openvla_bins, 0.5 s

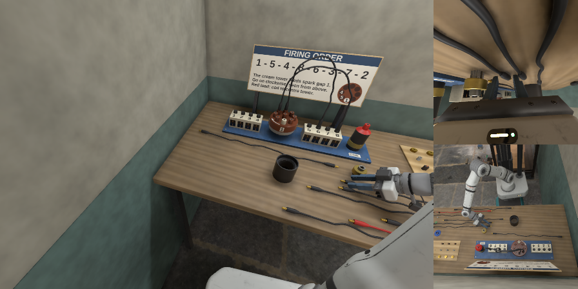R 503 136 699, -56 11 82, -64 57 -51, 32. Base. Camera 599, 0 -73 -68

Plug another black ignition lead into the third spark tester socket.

126 130 133 128 128 128 0 128 128 128
